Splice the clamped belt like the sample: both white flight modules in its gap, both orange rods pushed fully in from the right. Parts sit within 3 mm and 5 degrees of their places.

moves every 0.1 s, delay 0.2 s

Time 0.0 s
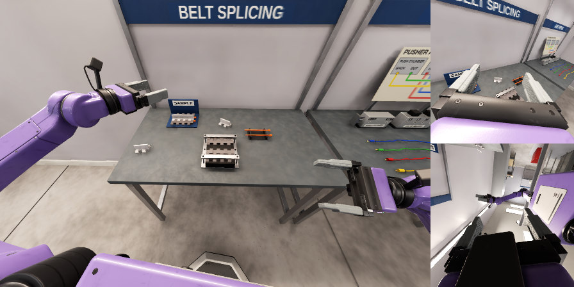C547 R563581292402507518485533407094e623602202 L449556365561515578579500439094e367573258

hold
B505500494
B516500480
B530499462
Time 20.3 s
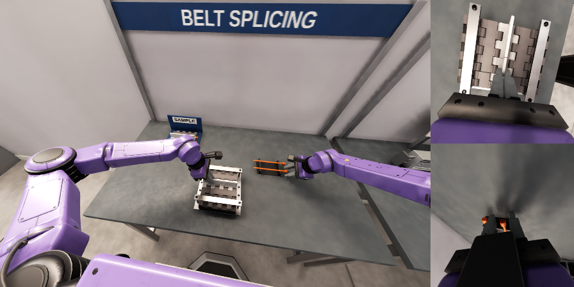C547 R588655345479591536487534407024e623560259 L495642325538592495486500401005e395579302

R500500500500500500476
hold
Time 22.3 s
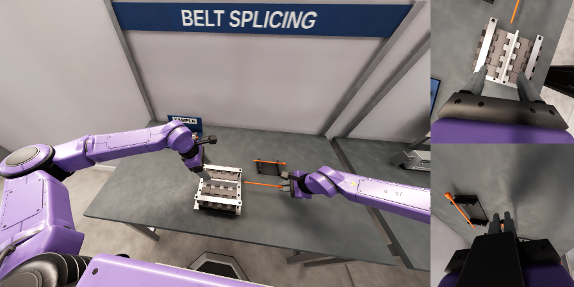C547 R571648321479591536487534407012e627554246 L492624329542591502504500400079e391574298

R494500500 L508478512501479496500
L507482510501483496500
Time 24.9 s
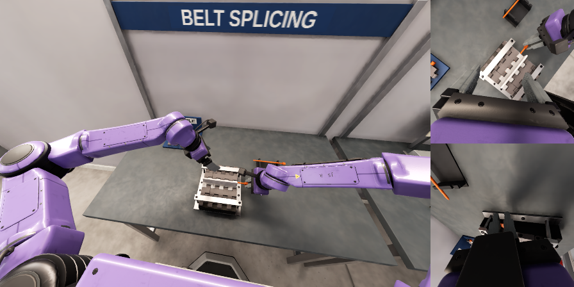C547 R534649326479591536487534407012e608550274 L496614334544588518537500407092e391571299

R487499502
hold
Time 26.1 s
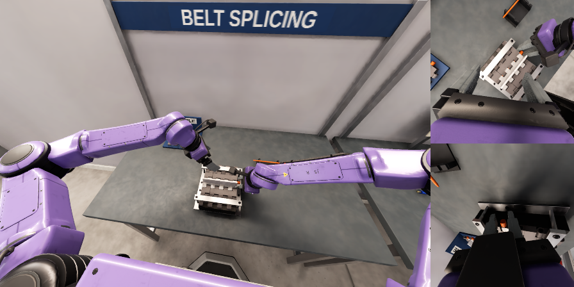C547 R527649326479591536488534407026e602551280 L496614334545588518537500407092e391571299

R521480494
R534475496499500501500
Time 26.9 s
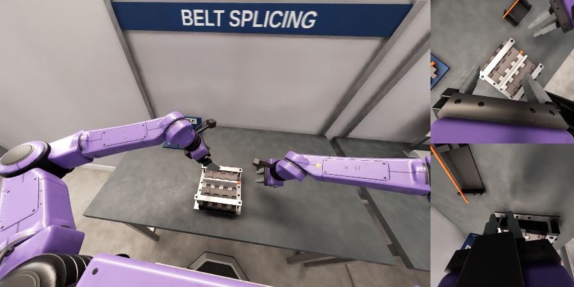C547 R549640330476591533488531406026e615548265 L496614334545588518537500407092e391571299

R569496529497499503500
R569496530497499503500
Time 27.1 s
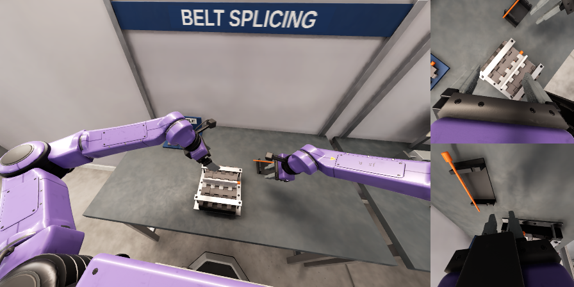C547 R559639335473591532487529405029e620551259 L496614334545588517537500407092e391571298

R569497530497499503500
R566500531498499504500
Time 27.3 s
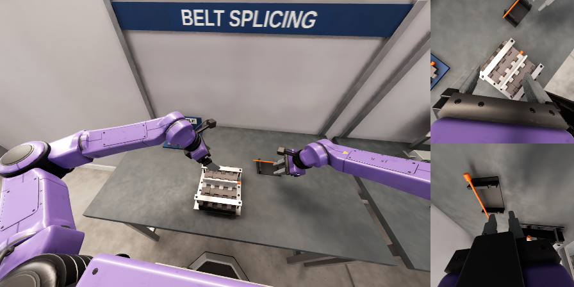C547 R570639340471591530487527405029e622554256 L496614334545588518537500407092e391571299

R555510530498499503500
R540520527499499503500
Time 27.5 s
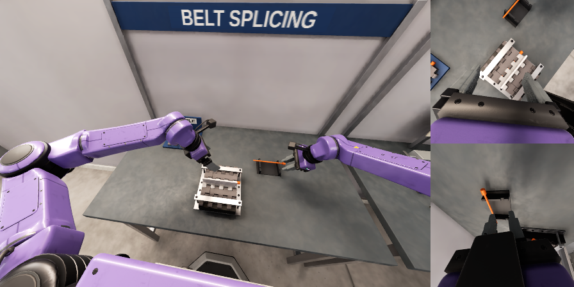C547 R581638344470591528487525404029e624556255 L496614334545588518537500407092e391571299

R521524521
R507523515
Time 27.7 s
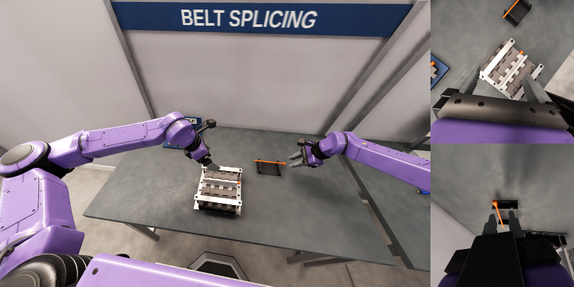C547 R590640349467591527487524404029e624559257 L495614334545588518537500407092e391571299

R499517508
R497511504
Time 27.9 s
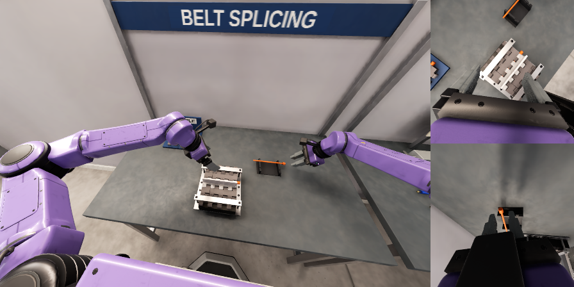C547 R593644352466590526487523404029e622562260 L495614334544588518537500407092e391571298

R498506502
hold
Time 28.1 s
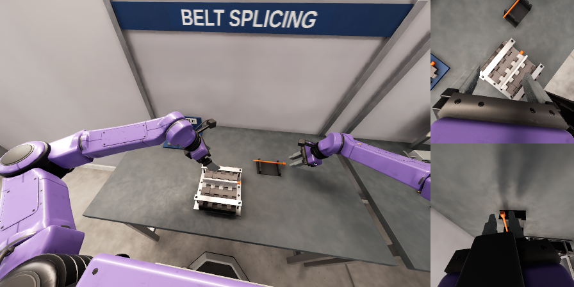C547 R593646354466590526487523404029e621564262 L496614334545588518537500407092e391571298

hold
hold
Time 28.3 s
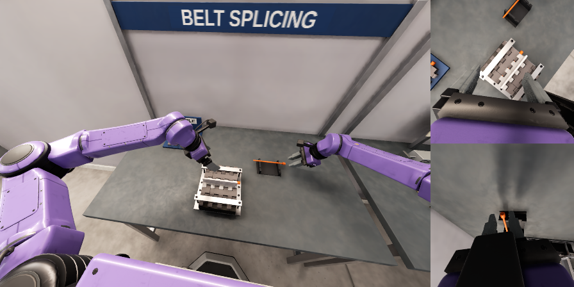C547 R593647354466590527487524404029e621564263 L496614334545588518537500407092e391571299

hold
R498503501
R496507502
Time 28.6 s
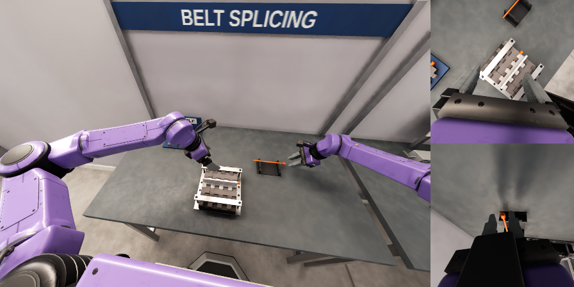C547 R593648354466590527487524404029e621564263 L496614334545588518537500407092e391571298

R494513504
R493518506
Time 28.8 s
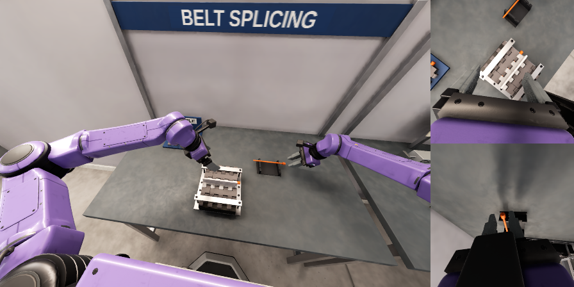C547 R593648354466590527487524404029e621564263 L496614334545588518537500407092e391571299

R493518506
R494515505
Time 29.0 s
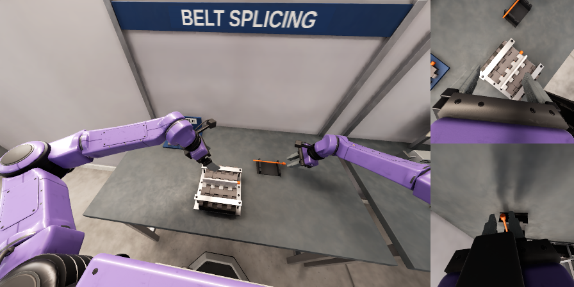C547 R592650355466590527487524404029e620565264 L496614334545588518537500407092e391571299

R496510503 L500500500
R497506502
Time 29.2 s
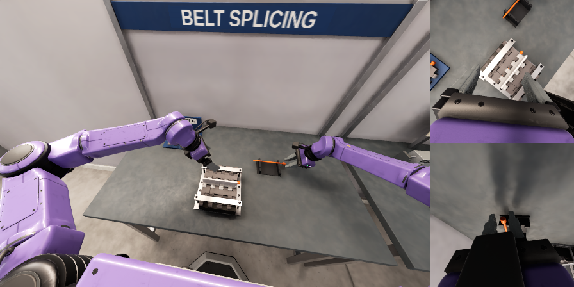C547 R591653356466590527487523404029e619567266 L496614334545588518537500407092e391571298

R499504501
hold
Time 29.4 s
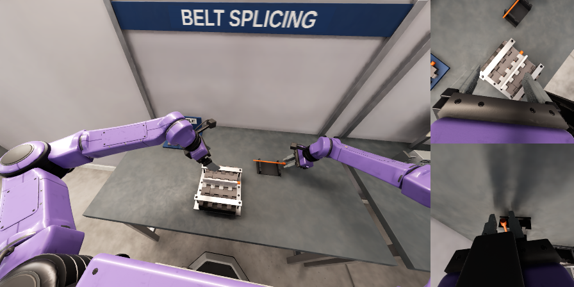C547 R590655357466590527487524404029e619568267 L496614334545588518537500407092e391571298

hold
R500500500500500500495
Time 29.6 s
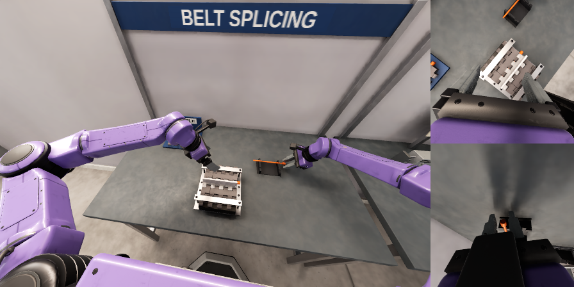C547 R590655357466590527487524404029e618568268 L496614334545588518537500407092e391571299

hold
R500500500500500500477
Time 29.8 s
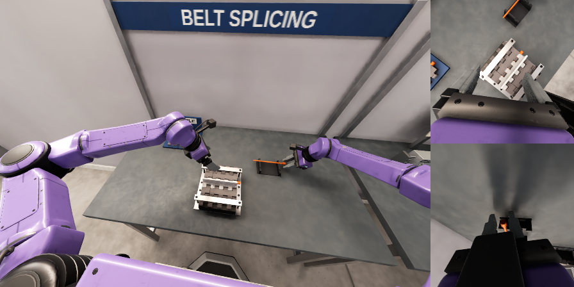C547 R590655357466590527487524404027e618568268 L496614334545588518537500407092e391571299

hold
hold
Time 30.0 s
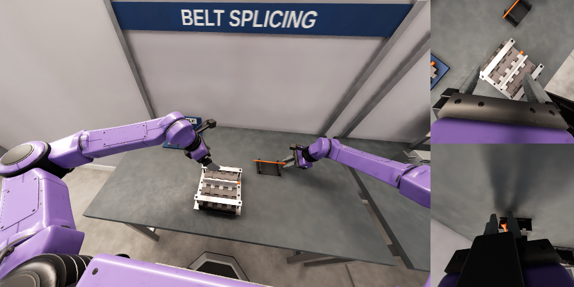C547 R590655357466590527487524404012e618568268 L496614334545588518537500407092e391571299

hold
R500499500
R500494500
R499488499
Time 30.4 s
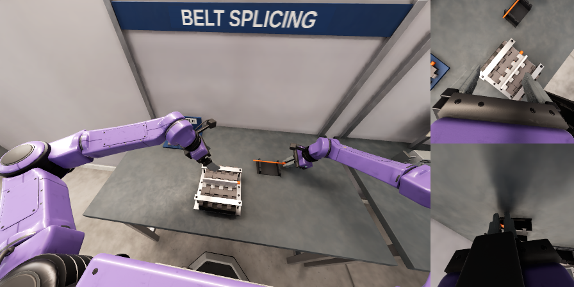C547 R590655357466590527487524404012e618568268 L496614334545588518537500407092e391571299

R498476495
R496468488
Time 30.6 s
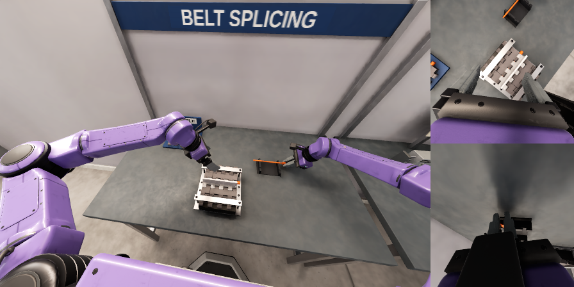C547 R590655357466590527487524404012e618568268 L496614334545588517537500407092e391571299

R491472472
R485483455
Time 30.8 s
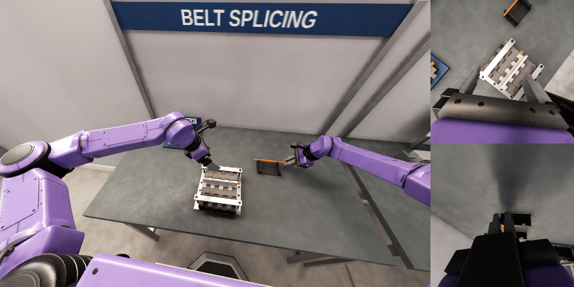C547 R589651356466590527487524404012e619566267 L496614334545588517537500407092e391571298

R480495443499500500500
R478501436
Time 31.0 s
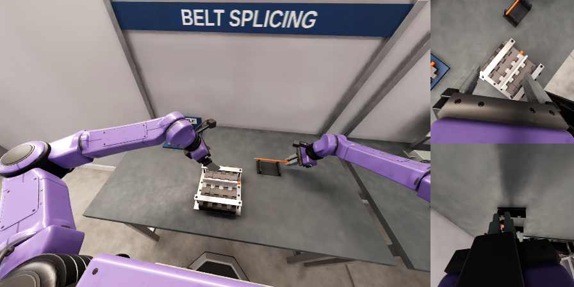C547 R588646352467590527487524404012e621563263 L496614334545588517537499407092e391571298

R477504434
R476505433
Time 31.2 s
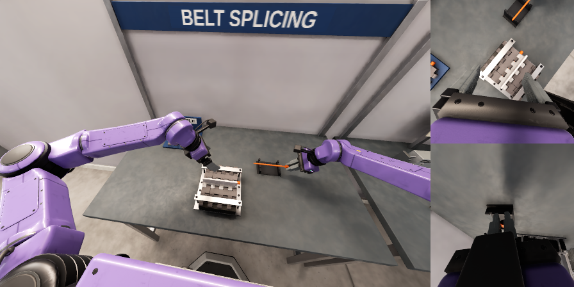C547 R585646343467590527487524404012e624562256 L496614334545588517537499407092e391571299

R475506434
R474506437
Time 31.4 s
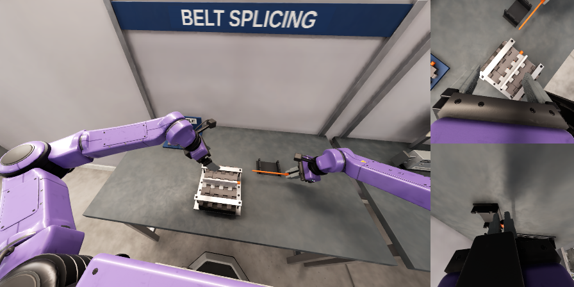C547 R582646333467590527487524404012e628561249 L496614334545588517537499407092e391571299

R470506450
R467505466
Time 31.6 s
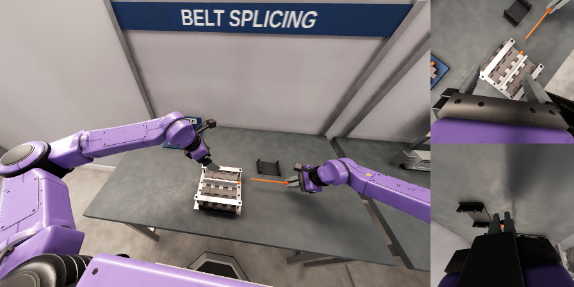C547 R578647322467590527487524404012e630563240 L496614334545588517537499407092e391571299

R470504482
R475503493
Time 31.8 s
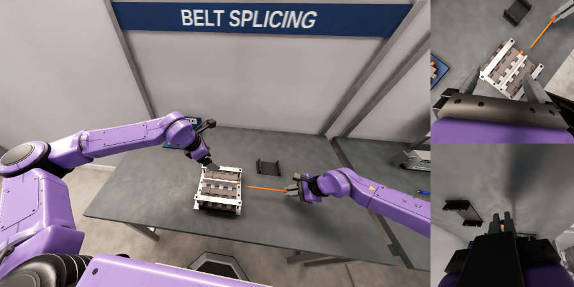C546 R574648314467590527487524404012e632567234 L496614335545588518537500407092e391571299

R483503499
R489502500
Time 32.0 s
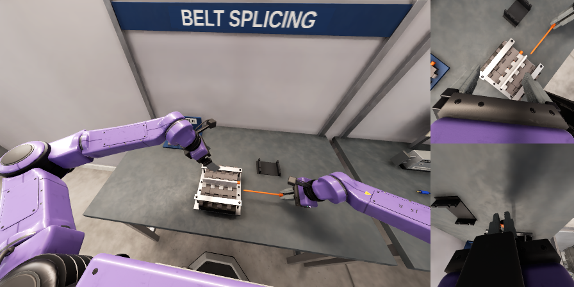C547 R569649312467591527487523404012e632567234 L496614335545588518537500407092e391571299

hold
hold
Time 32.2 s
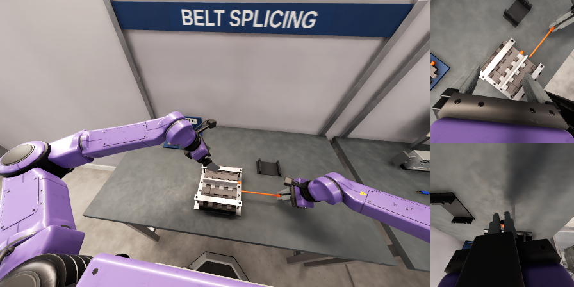C547 R566649311467591526487523404012e632565236 L496614334545588517537499407092e392571298

hold
hold
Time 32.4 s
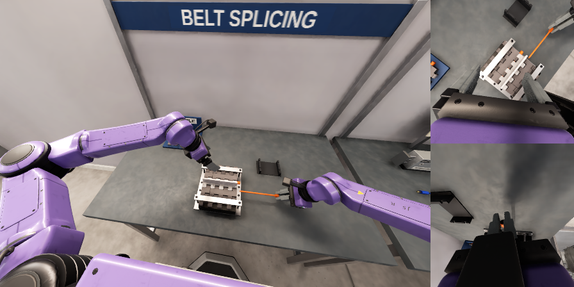C547 R565649312467591526487523404012e631565237 L496614334545588518537500407092e391571299

R496500500
R493500501500500501500
R490499501
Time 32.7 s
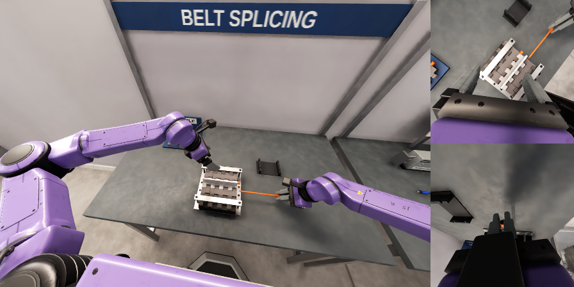C547 R565649312467590526487523404012e631565237 L496614334545588518537500407092e391571299

R487499502
R481500503
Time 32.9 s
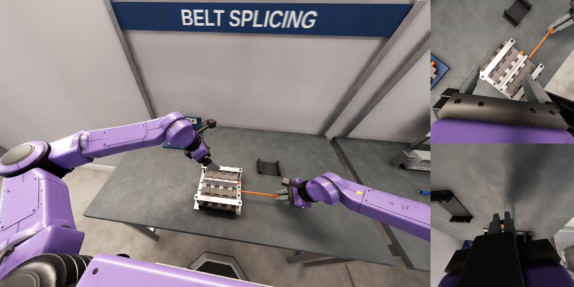C547 R564649312466590526487523404012e631564238 L496614334545588518537500407092e391571299

R475500504
R467500504
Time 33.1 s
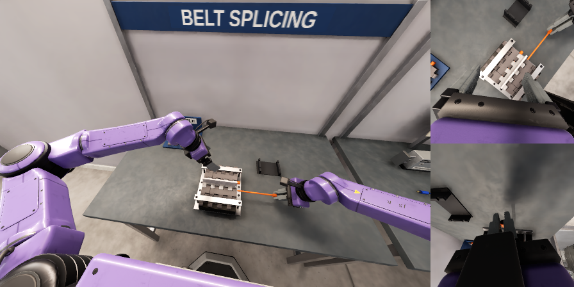C547 R563649312466590526487523404012e631564240 L496614334545588518537500407092e391571299

R462500504
R459499505
